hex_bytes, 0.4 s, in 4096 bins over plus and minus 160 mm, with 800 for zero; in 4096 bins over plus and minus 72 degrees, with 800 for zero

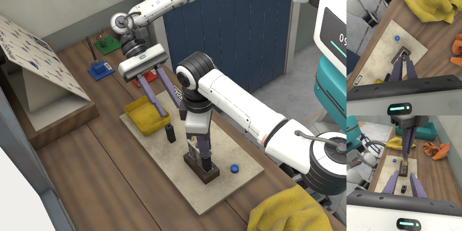R -109 722 690, 43 62 -66, -83 0 -55, 40. L -23 748 562, 0 100 0, -18 0 -98, 13. Camera 876, -10 73 67, 99 14 0

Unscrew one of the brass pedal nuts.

800800800800800800AFB7FB8097FF7FF8022DFFFF
